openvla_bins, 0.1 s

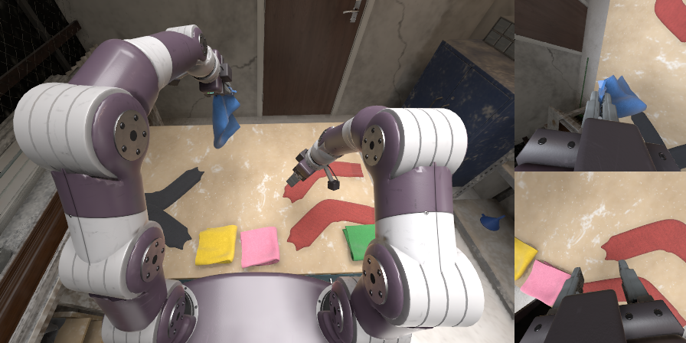R 137 18 745, -24 40 88, 73 -52 44, 60. L -94 -240 636, 18 -2 98, 3 100 2, 8. Base. Head 0 52. Camera 1599, 0 -62 -79

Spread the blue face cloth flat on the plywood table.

128 125 126 132 124 127 163 129 129 127 130 127 141 22 128 128 128 128 128
